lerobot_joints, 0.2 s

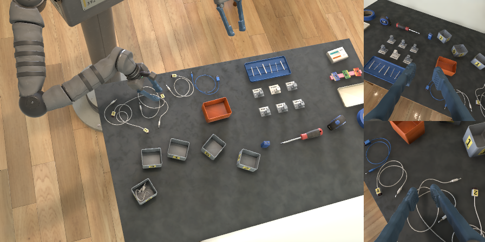R joints 65 34 -85 126 65 -87 -100, 471 0 894, 45 36 -82, 62 -78 0, 26. L joints -2 77 16 140 82 -82 -115, 493 360 1097, 78 -10 -61, -13 -99 0, 36. Camera 941 -390 2226, -22 28 -93, 60 80 10
{"right_j1.pos": 64.5, "right_j2.pos": 34.2, "right_j3.pos": -84.6, "right_j4.pos": 126.3, "right_j5.pos": 65.1, "right_j6.pos": -87.4, "right_j7.pos": -100.1, "right_grip.pos": 21, "left_j1.pos": -2.0, "left_j2.pos": 76.6, "left_j3.pos": 16.3, "left_j4.pos": 140.5, "left_j5.pos": 81.7, "left_j6.pos": -82.0, "left_j7.pos": -114.5, "left_grip.pos": 29}

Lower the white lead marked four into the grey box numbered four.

{"right_j1.pos": 61.3, "right_j2.pos": 28.9, "right_j3.pos": -87.5, "right_j4.pos": 129.5, "right_j5.pos": 58.6, "right_j6.pos": -88.1, "right_j7.pos": -98.9, "right_grip.pos": 21, "left_j1.pos": -2.0, "left_j2.pos": 76.6, "left_j3.pos": 16.4, "left_j4.pos": 140.5, "left_j5.pos": 81.8, "left_j6.pos": -82.0, "left_j7.pos": -114.6, "left_grip.pos": 29}
